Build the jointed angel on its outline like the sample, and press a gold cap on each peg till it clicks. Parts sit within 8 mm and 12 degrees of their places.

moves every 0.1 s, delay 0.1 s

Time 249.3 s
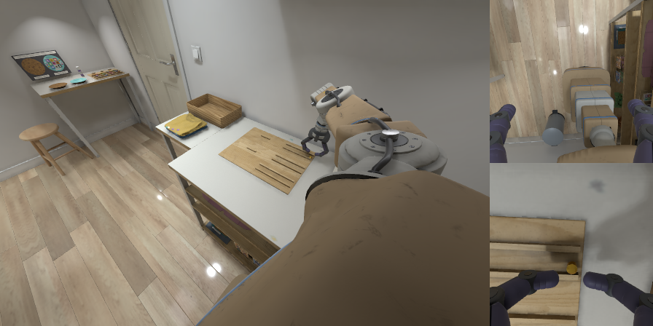C544 R586639403500600500578500438024t500479630i500520631e565553353 L407543262500600500565500576126t500575646i500426647e429476205 E450545

R499512496
R500512497
R500510497
hold
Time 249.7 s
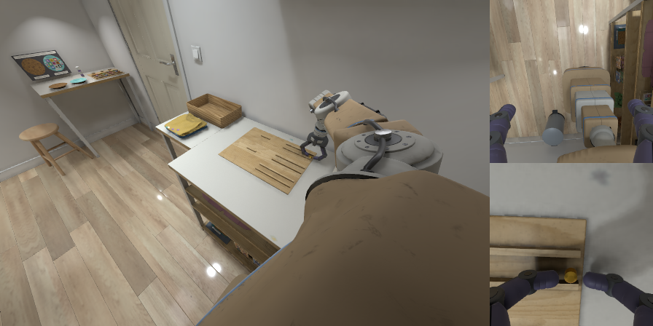C544 R586644403500600500578500438024t500479630i500520631e565555353 L407543262500600500565500576126t500575646i500426647e429476205 E450545

R499500497
hold
hold
R500498497t500505501i500495500
Rt500510501
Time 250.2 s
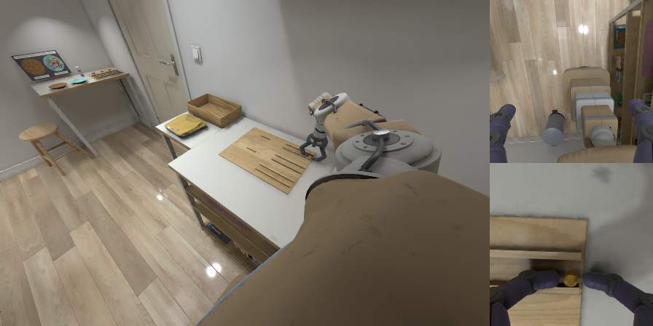C544 R586645403500600500578500438024t500479629i500520631e565557353 L407543262500600500565500576126t500575646i500426647e429476205 E450545

R500498497i500495500
Rt500503500i500500499
Rt500501500i500501499
Rt500499498i500494497
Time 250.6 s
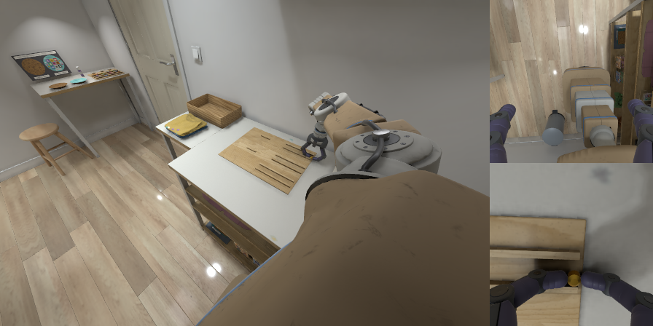C544 R586645403500600500578500438013t500488630i500518631e565557353 L407543262500600500565500576126t500575646i500426647e429476205 E450545

Rt500506495i500483491
Rt500512491i500475484
Rt500514491i500474482
Rt500515490i500476485
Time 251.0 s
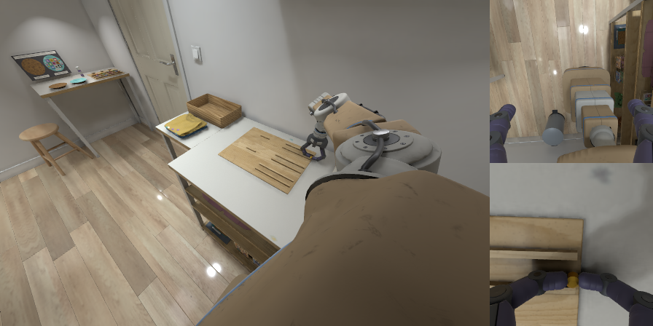C544 R586645403500600500578500438007t500489628i500512628e564557353 L407543262500600500565500576126t500575646i500426647e429476205 E450545

Rt500514492i500481490
Rt500513492i500483491
Rt500508497i500487493
Rt500506498i500489495
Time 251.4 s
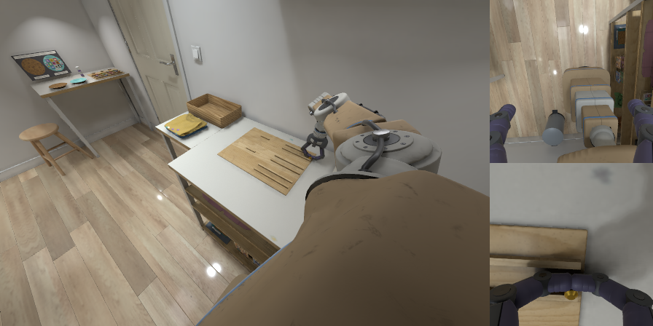C544 R586645403500600500578500438000t500494626i500506626e564557352 L407543262500600500565500576126t500575646i500426647e429476205 E450545

Rt500501500i500494498
Rt500492502i500506501
Rt500486503i500514503
Rt500487504
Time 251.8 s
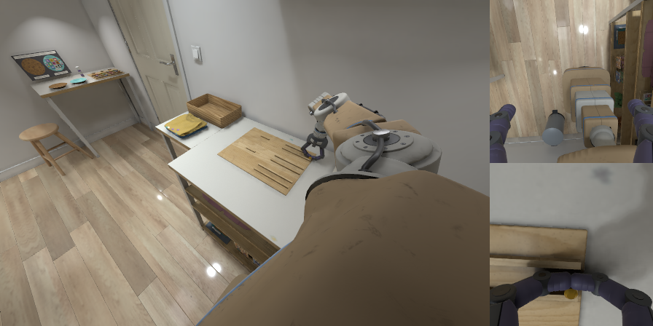C544 R586645403500600500578500438001t500490628i500507627e564557352 L407543262500600500565500576126t500575646i500426647e429476205 E450545

Rt500492502i500513503
Rt500496502i500505502
Ri500502501
Rt500497501
